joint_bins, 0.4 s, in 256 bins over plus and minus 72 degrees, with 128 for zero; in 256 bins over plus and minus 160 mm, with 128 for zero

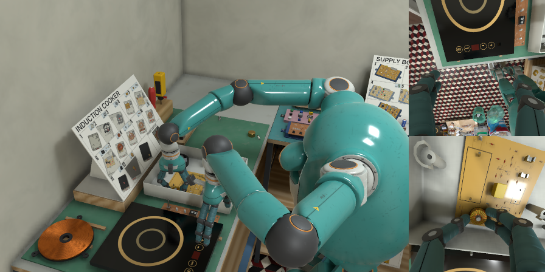R joints 102 18 -91 52 -76 78 42, 548 19 40, -5 -1 -100, -98 -18 5, 26, tips 0 -20 145, 12 23 147, -12 21 146. L joints 91 93 -64 128 -72 90 -48, 346 289 198, 0 -1 -100, -26 -96 1, 126, tips 0 75 145, 12 -74 147, -12 -74 147. Torso joints 471. Base. Camera 205 1040 976, 19 -81 -55, -97 -23 1

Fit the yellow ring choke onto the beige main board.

128 128 128 128 128 128 128 77 128 122 128 128 129 127 128 131 128 128 128 128 128 128 128 128 255 128 128 128 128 128 128 128 128 128 128 128 128 128
